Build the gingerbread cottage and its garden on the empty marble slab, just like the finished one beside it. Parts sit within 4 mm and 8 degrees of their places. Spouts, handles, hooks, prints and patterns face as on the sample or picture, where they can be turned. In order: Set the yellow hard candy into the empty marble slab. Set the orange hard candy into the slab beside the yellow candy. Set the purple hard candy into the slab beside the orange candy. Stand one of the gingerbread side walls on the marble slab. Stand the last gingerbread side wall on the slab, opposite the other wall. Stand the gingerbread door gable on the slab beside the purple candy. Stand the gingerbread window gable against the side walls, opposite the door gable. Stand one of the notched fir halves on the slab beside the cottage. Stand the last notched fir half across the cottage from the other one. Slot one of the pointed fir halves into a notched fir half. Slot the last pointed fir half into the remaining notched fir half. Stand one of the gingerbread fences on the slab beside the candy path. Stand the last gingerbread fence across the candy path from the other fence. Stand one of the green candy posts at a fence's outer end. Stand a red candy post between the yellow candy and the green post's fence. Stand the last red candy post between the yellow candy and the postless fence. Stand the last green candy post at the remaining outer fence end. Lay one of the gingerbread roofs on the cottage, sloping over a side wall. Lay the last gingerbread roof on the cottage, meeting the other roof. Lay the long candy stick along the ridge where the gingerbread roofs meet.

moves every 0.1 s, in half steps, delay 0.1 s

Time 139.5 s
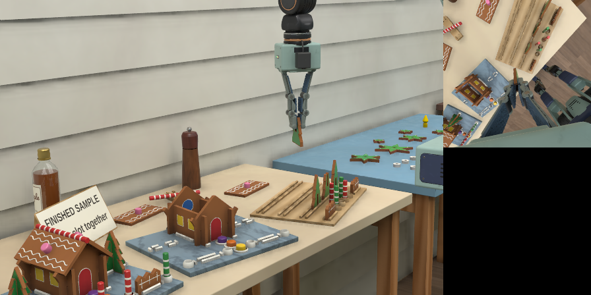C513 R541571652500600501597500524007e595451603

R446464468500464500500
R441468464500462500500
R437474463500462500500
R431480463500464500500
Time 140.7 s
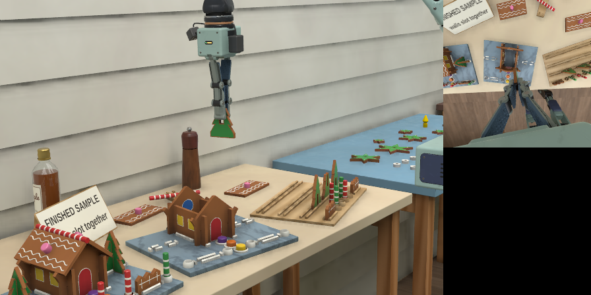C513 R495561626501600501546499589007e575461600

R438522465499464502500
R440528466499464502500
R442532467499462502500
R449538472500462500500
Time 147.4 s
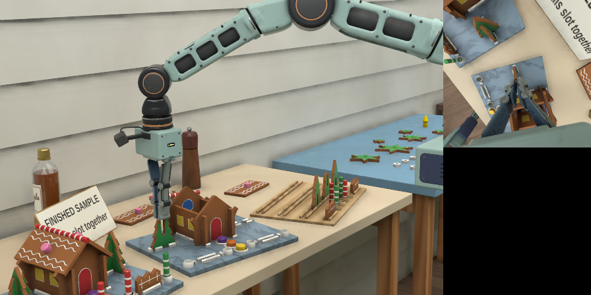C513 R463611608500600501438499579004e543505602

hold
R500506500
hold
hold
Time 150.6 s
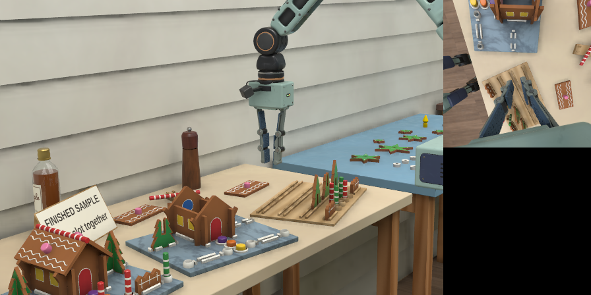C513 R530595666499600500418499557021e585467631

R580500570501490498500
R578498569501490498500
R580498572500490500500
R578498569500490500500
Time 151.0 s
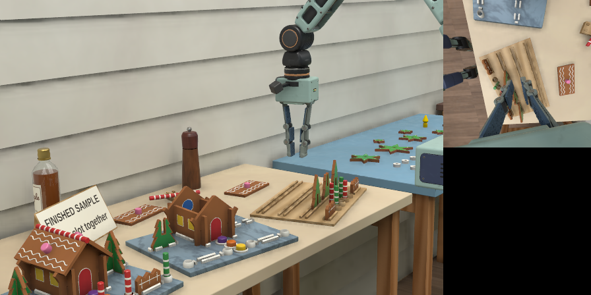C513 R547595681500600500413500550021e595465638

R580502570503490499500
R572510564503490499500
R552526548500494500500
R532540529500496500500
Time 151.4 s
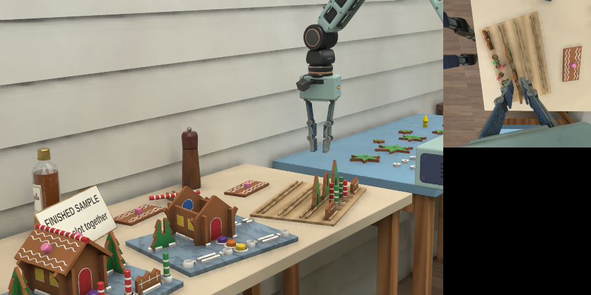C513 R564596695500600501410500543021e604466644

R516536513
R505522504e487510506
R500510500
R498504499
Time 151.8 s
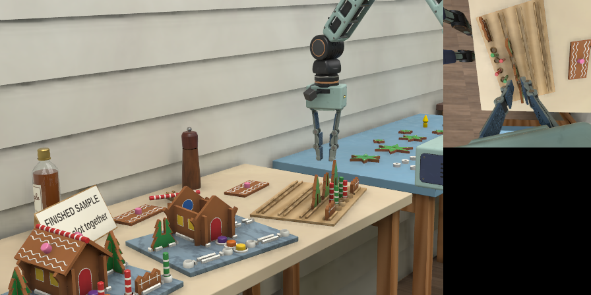C513 R567603698500600500409500542021e605470649

hold
hold
hold
R501514498500502500500
R504530495
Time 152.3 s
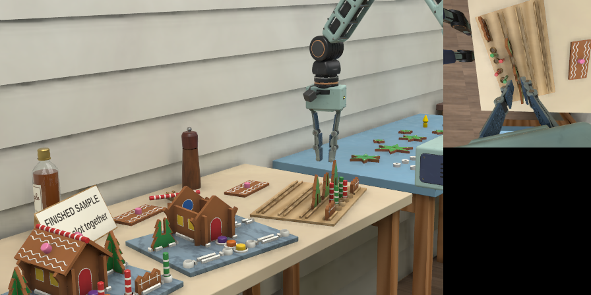C513 R567603698500600501409500542021e604470648

R504544495498502499500
R501548496
R500548500500502500500
R500544500
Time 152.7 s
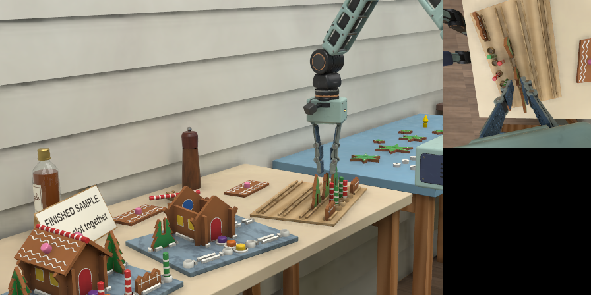C513 R567613697500600500410501544021e602475652

R500530500
R500514500
R500504500
hold
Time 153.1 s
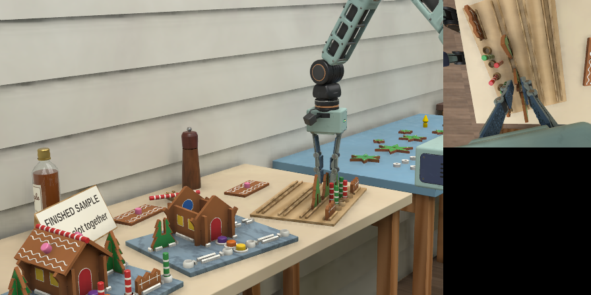C513 R567619697500600500410500544021e600479655

hold
hold
R500500500500500500486
hold
hold
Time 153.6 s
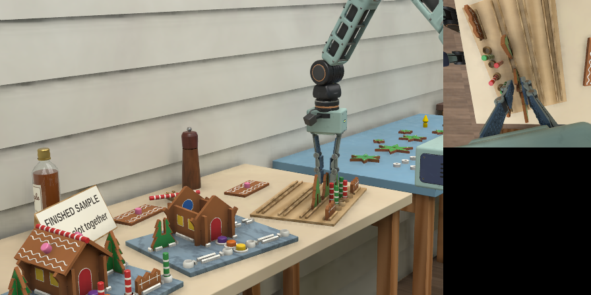C513 R567619697500600500410500544017e600479655

hold
hold
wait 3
R500480500
R498458499
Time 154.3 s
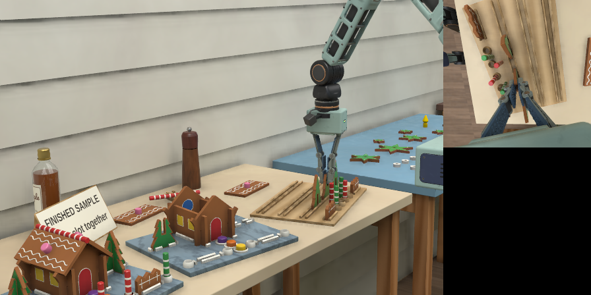C513 R567618697500600500410500544007e600479655

R489432489
R477418476500502500500
R455432457500510500500
R433458440500516500500
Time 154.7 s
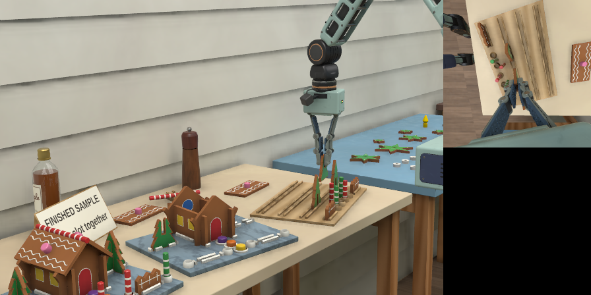C513 R564603693500600501411500546007e602471648

R420484428498518499500
R416498424498520499500
R418508423500518500500
R418508423500518500500
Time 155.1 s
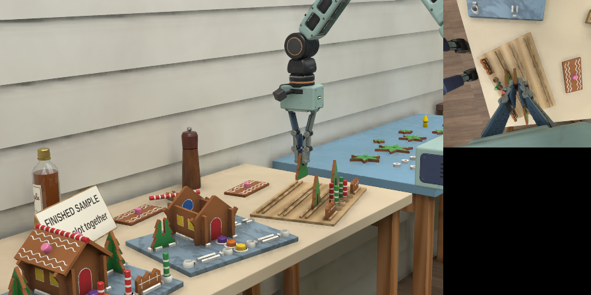C513 R547600678500600500418500558007e594467639

R418508423500518500500
R417508425499518502500
R417506425499518502500
R417506425499518502500
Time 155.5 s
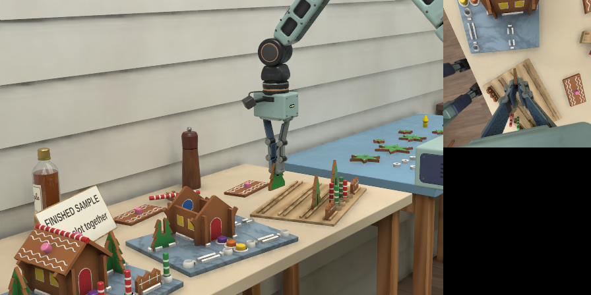C513 R529602661500600500427500568007e583468631

R418508423500518500500
R423514427498516499500
R438530444499512502500
R461544463499508502500
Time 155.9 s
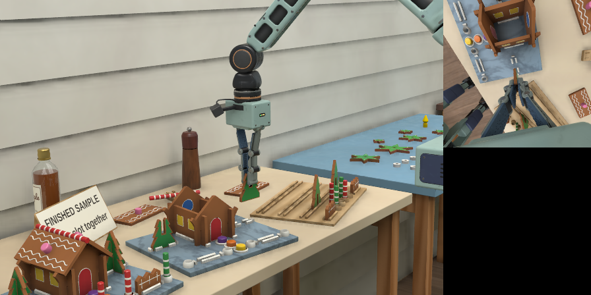C513 R511604645501600500436500577007e571473624

R481540482
R492526493499502502500
R500512500
R502506501
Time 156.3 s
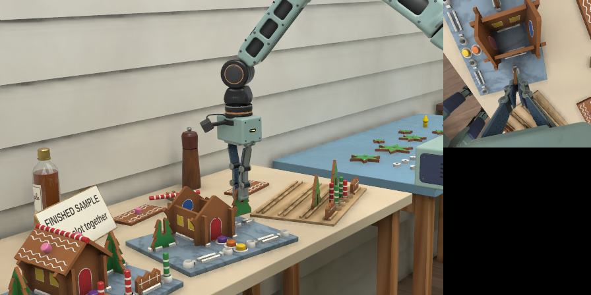C513 R507612642500600500438500579007e565478622

hold
hold
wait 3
R499508502
R499514502
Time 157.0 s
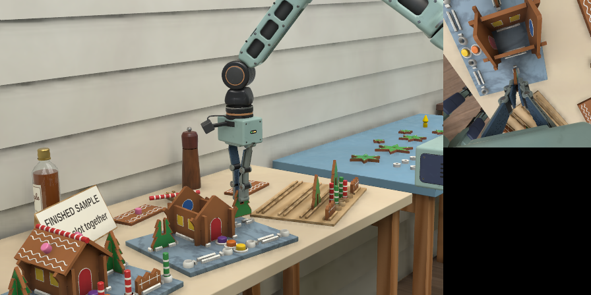C513 R508612642500600500438500579007e565478622

R499516502499500497500
R499514502
R500514500500500500500
R500512500
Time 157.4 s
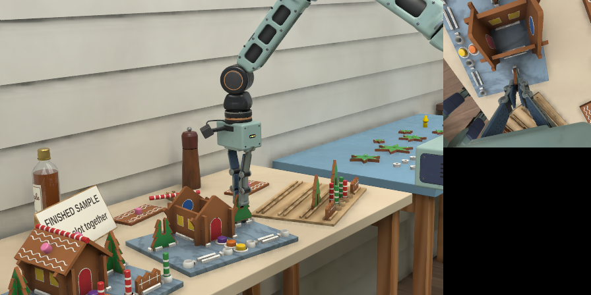C513 R507616642501600499438501579007e563481623

R500510500
R500510500
hold
hold
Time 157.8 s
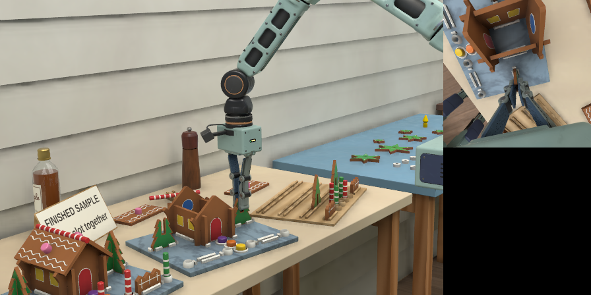C513 R507618643500600500438500579007e562482624

R500502500500500500511
hold
hold
hold
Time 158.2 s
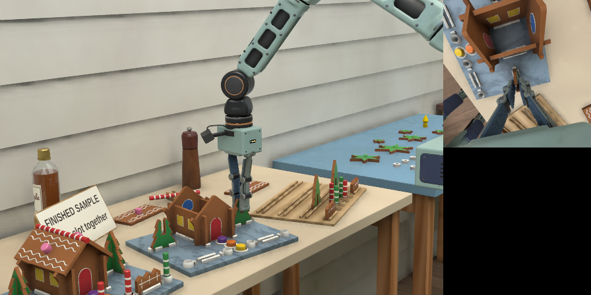C513 R507618642500600500438500579018e562482624

hold
hold
R500482500500500500504
R503460503500498500500
R522442515500494500500e533458493
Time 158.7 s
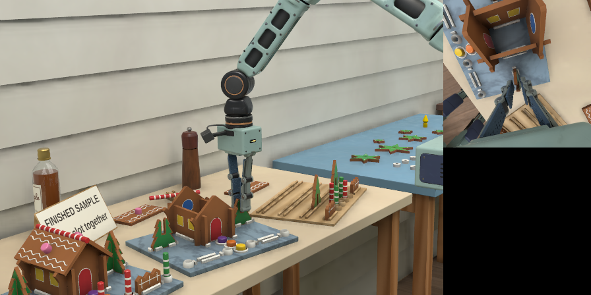C513 R507617643500600500438500579022e563482624

R544436530500488500500
R566450545500482500500
R583468558500478500500
R588478562500478500500
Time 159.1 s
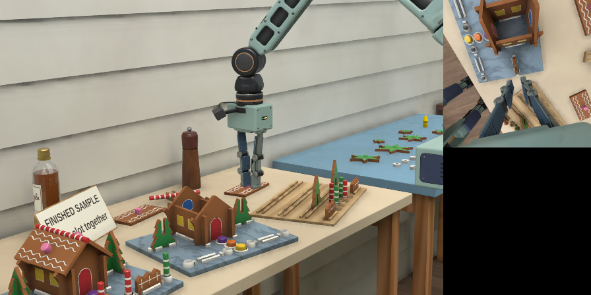C513 R516605648500600500432500573022e573472624

R586478561501478498500
R586478559501476498500
R588478562501476498500
R588478562500478500500
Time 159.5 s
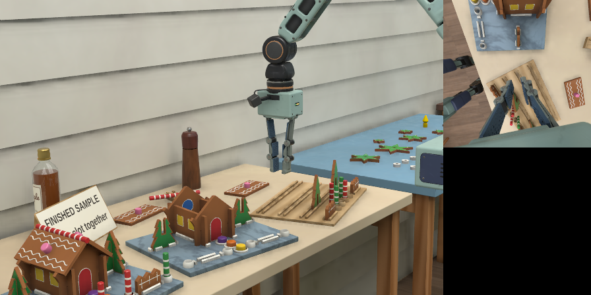C513 R535600662500600501420499560022e586465630

R585480558500478500500
R571492549501480498500
R556506539501484498500
R530514522
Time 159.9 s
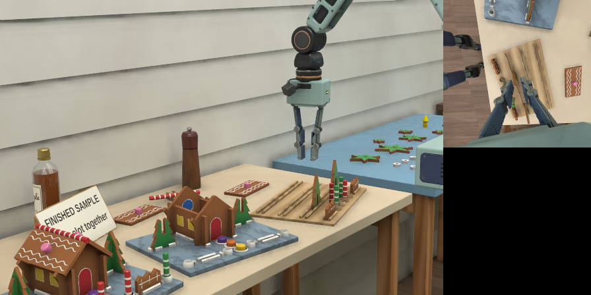C513 R553596674499600501411499546022e599462634

R512516509
R502512501
R498506499
hold
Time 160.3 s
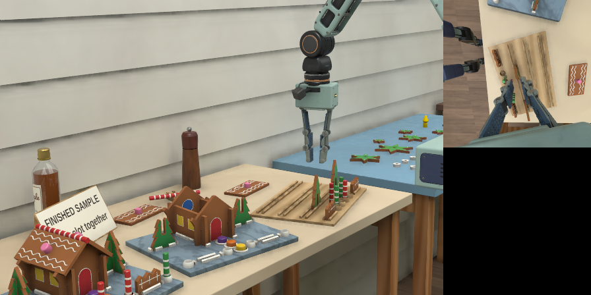C513 R557599677500600501410499543022e600463637

R500500500
hold
hold
R500518500
R501536498498500499500
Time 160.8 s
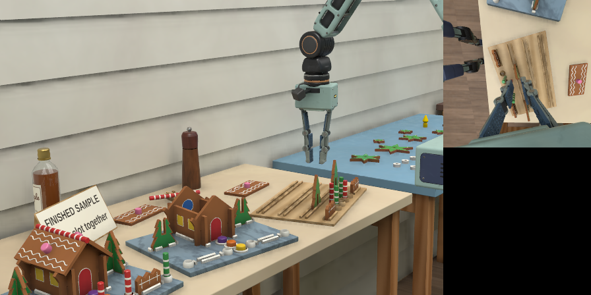C513 R557599677500600501410500543022e600463637

R501550498
R500550500
R500538500
R500522500
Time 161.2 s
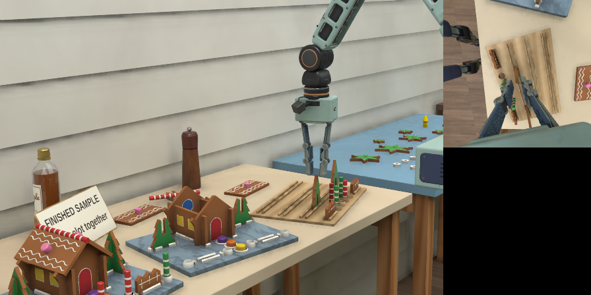C513 R557608676500600500410500543022e596468642

R500508500
hold
hold
R500500500500500500485
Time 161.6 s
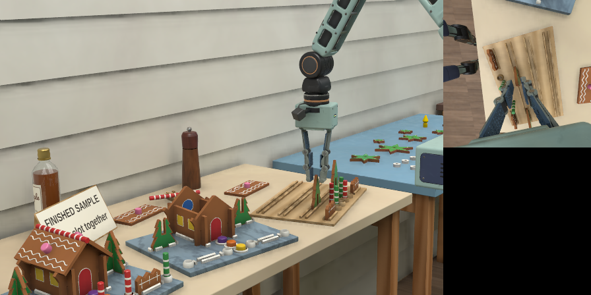C513 R557611676500600500410500543022e595469643

hold
hold
hold
hold
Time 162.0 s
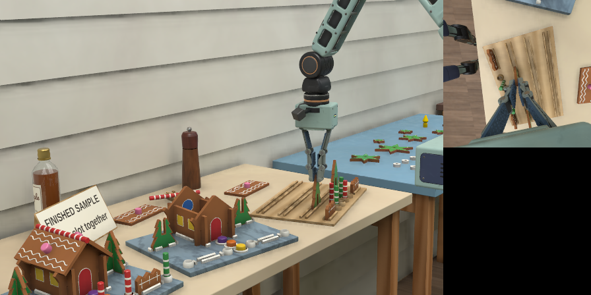C513 R557611676500600500410500543007e595469643

hold
hold
R500500500500500500496
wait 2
R500500500500500500508
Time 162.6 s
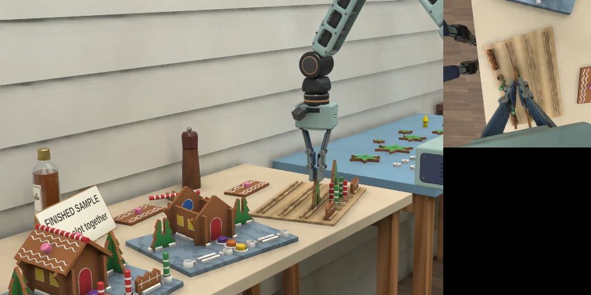C513 R557611676500600500410500543006e595470643

hold
hold
R500480500
R500458500500502500500
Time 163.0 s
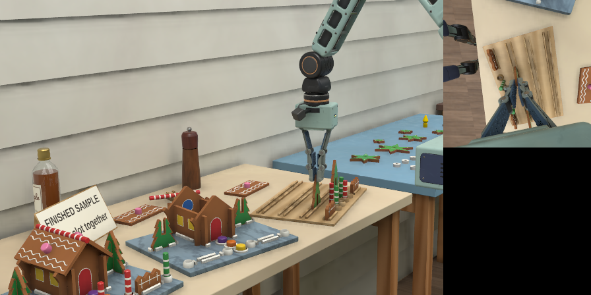C513 R557611676500600500410500543006e595470643

R499430497500510500500
R495412496500520500500
R490404492500528500500
R485408488498534499500
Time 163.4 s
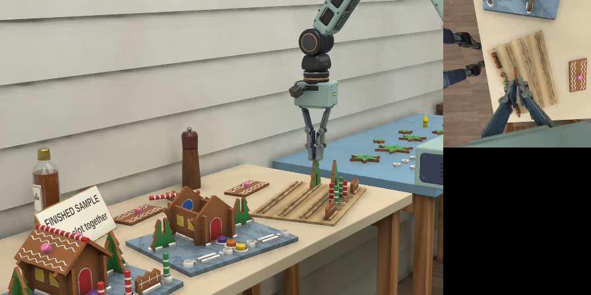C513 R557595676500600501415500552006e600462636

R479414483498538499500
R474422479498538499500
R468432477500538500500
R461440472500538500500
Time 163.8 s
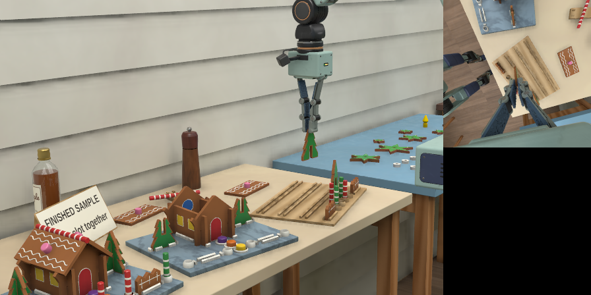C513 R552577672500600500433500574006e603455625

R455448467500538500500
R452456464500538500500
R447464460498538499500
R440472455498538499500
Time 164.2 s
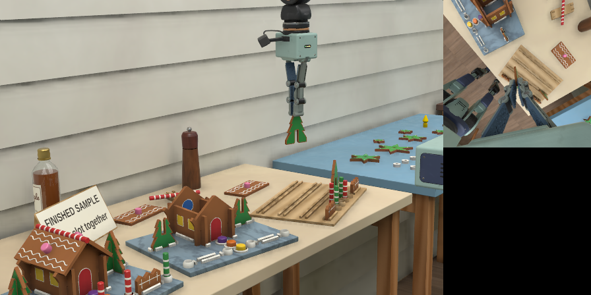C513 R542566665500600501457499590006e602452618

R433482452500538500500
R428490448500538500500
R424498443499538502500
R421504439499538502500
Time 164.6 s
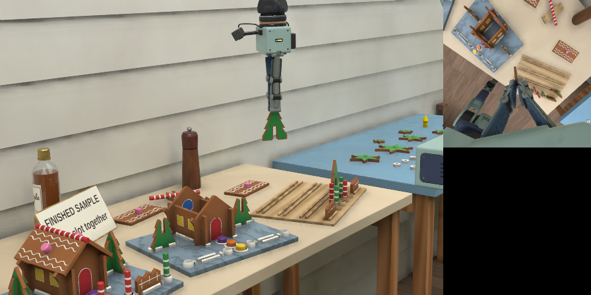C513 R527562654501600500484500599006e596453615

R415510437499538502500
R413516436500538500500
R411520436500536500500
R412520434499536502500
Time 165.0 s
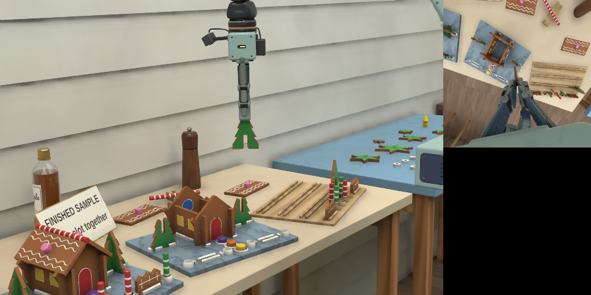C513 R508565640501600500513500599006e585458613

R413520436501536503500
R411520436501538503500
R412520434499536502500
R413520436499536502500
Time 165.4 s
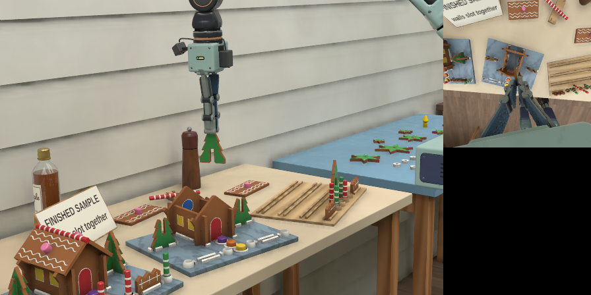C513 R489569626501600500539499592006e570467608

R415522437499536502500
R418528440499538502500
R430542449501538503500
R445558459501536503500
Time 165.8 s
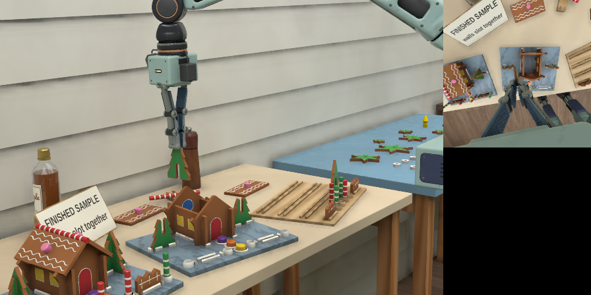C513 R471574613501600500563499578006e556481602

R463566473499532502500
R480564486499526502500
R491548496499514502500
R498528499
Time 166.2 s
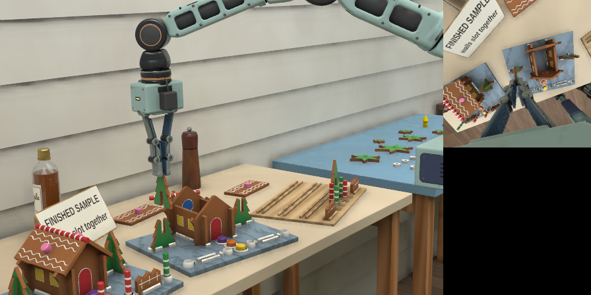C513 R464588607501600500578499562006e547493598

R500512500
R500506500
R500502500
hold
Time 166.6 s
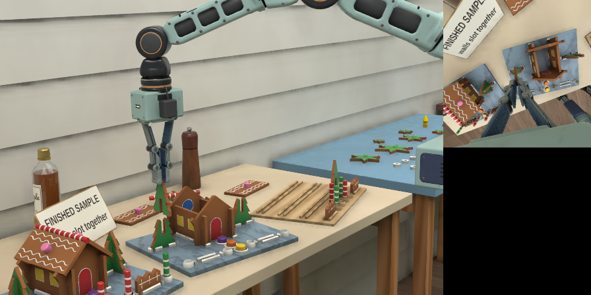C513 R463591607500600500579500562006e547495598

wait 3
R499508502
R497516501
R497518501
R498516499
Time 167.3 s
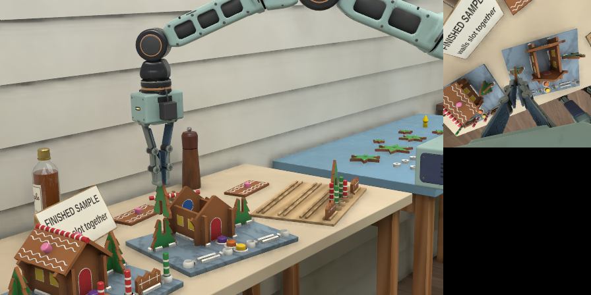C513 R463592608500600500579500562006e546496598

R500518500
R500522500
R500530500
R500538500
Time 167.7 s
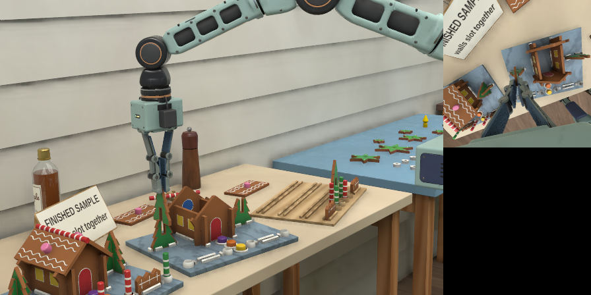C513 R463597608500600500579500562006e545498598

R500542500
R500542500
R500536500
R500530500
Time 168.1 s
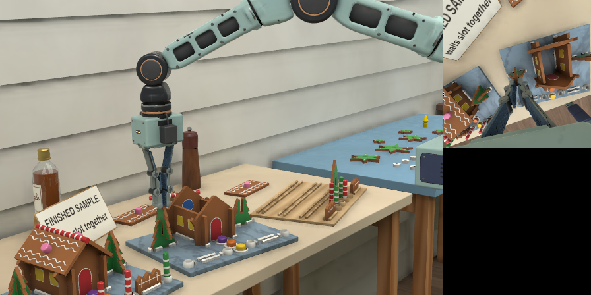C513 R463605608500600500579500562006e543502598

R500522500
R500512500
R500506500
hold
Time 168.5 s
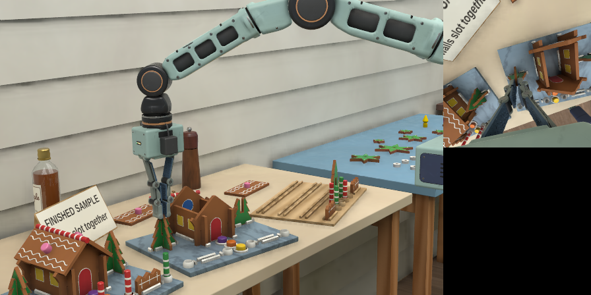C513 R463610608500600500579500562006e543504598

hold
R500500500500500500511
hold
hold
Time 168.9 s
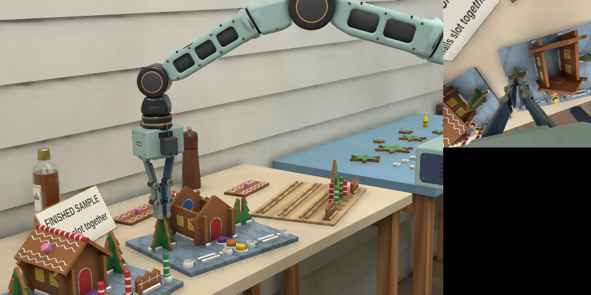C513 R463610608500600500579500562006e542505598

hold
hold
hold
R502482501500500500504
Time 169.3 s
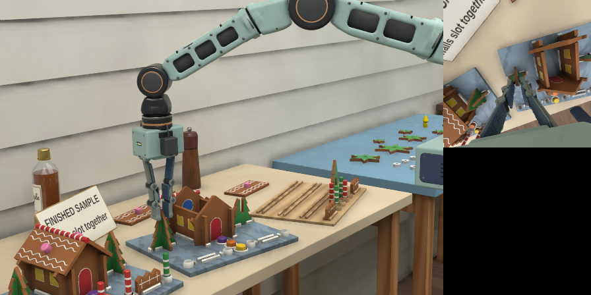C513 R463610608500600500579500562017e542505598

R505462504
R520448521500506500500
R541446539500512500500
R559462557500518500500
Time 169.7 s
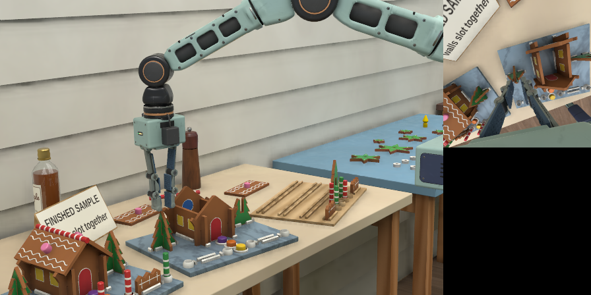C513 R465604609500600500580500561021e545499599

R572484569500520500500
R578496575500522500500
R577496577500522500500
R578494575501522498500
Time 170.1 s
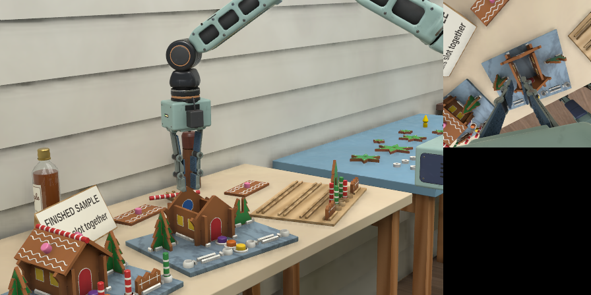C513 R479598623499600500588501548021e554484605

R576496575501522498500
R576496575501522498500
R578496575499522497500
R578496575499522497500
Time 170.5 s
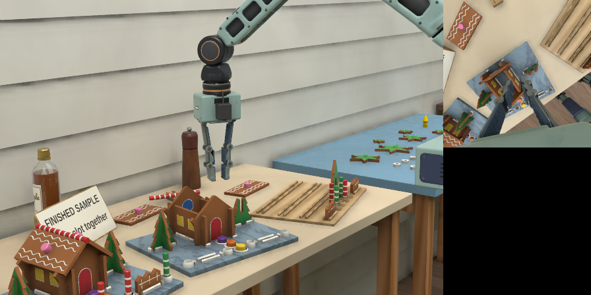C513 R497598640499600501594500533021e562476611

R577496577500522500500
R576496575500522500500
R577496577501522498500
R577496577501522498500
